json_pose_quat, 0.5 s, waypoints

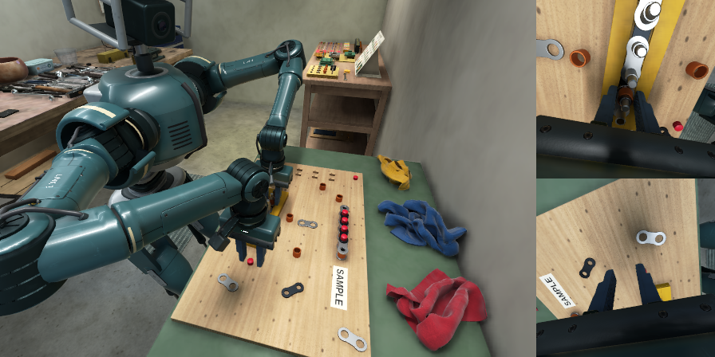R 372 -258 962, 1 1 -100, -99 11 -1, 30. L 353 10 899, 0 0 -100, -99 10 0, 26. Base. Camera 492 -609 1444, -19 78 -59, 97 24 1
{"right": {"position": [0.372, -0.258, 0.962], "rotation": [0.005, -0.666, 0.746, 0.000], "gripper": 0.030}, "left": {"position": [0.353, 0.010, 0.899], "rotation": [0.000, 0.670, -0.742, -0.001], "gripper": 0.026}, "base": [0.000, 0.000, 0.000]}

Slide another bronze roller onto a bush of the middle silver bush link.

{"right": {"position": [0.338, -0.190, 0.953]}, "left": {"position": [0.383, 0.039, 0.944], "rotation": [0.000, 0.670, -0.742, 0.001], "gripper": 0.031}}
